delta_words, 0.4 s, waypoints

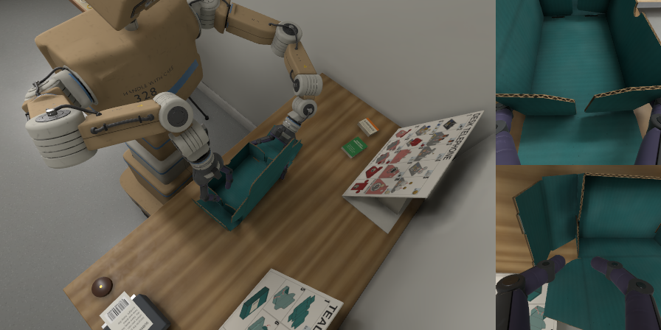R -10 755 310, 32 94 -15, 61 -9 78, 30, tips 0 -24 146, 0 23 147. L 135 884 479, -50 64 -58, -76 -1 65, 126, tips 0 88 139, 0 -82 143. Base. Camera 1755, 7 88 47, 100 -8 0

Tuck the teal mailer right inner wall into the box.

R down 1 tipaway 0 open 33t500476505i500524504 L right 0 tipaway 0t500496503i500505503 B500500500
